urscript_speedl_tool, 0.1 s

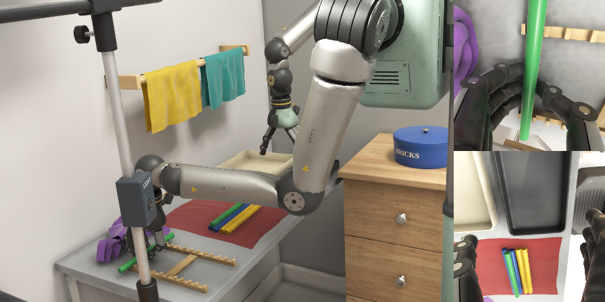R 130 497 1471, -1 100 0, 83 1 -55, 126, tips 0 -75 145, 23 74 147, 0 74 147, -23 74 147. L -262 608 1125, -20 97 14, 81 25 -53, 11, tips 0 15 145, 23 -13 147, 0 -14 146, -23 -14 147. Base. Camera 1393, -3 31 95, 100 9 0

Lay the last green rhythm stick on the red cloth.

speedl(in_tool([0.000, 0.000, 0.000, 0.00, 0.00, 0.00]), a=5) # right
rq_move(0) # right
set_thumb([0.000, 0.000, 0.000]) # right
set_index([0.000, 0.000, 0.000]) # right
set_middle([0.000, 0.000, 0.000]) # right
set_ring([0.000, 0.000, 0.000]) # right
speedl(in_tool([-0.001, -0.012, -0.048, 0.00, 0.00, 0.00]), a=5) # left
rq_move(255) # left
set_thumb([0.000, 0.000, 0.000]) # left
set_index([0.000, 0.000, 0.000]) # left
set_middle([0.000, 0.000, 0.000]) # left
set_ring([0.000, 0.000, 0.000]) # left
set_base([0.000, 0.000, 0.00])
